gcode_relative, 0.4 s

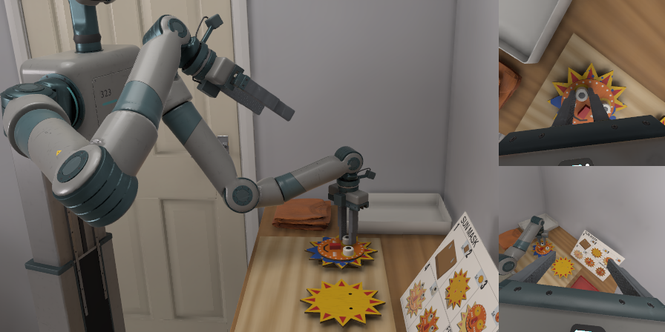R 551 -60 589, 57 53 -63, 74 -67 12, 128. L 588 443 58, 0 0 -100, 85 -52 0, 31. Base. Camera 968 -1095 861, -39 86 -33, 92 40 -5

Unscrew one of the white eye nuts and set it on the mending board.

T1 G91 G1 X0.3 Y-0.2 Z-0.1
T2 G91 G1 X0.4 Y-0.2 Z-0.1 A0.3 B0.1 C47.4 S24.1
